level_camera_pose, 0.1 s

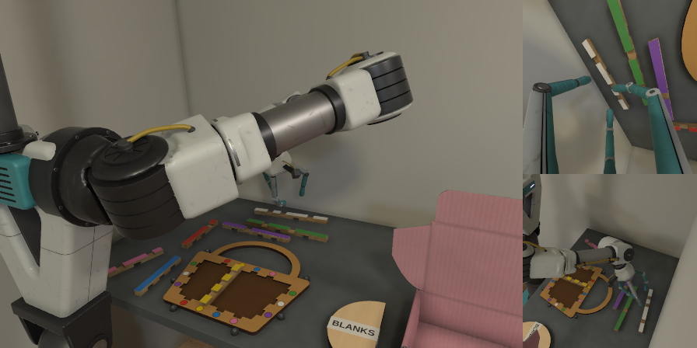R 44 493 1042, 16 88 45, -97 21 -8, 61, tips 0 -49 200, 11 6 199, -42 24 199. Camera 583, -2 37 93, 100 5 0
R511623511516588545403521492061t500500500i500500500m500500500

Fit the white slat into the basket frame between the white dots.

R511625512514590541402519491061i501500500m501500500
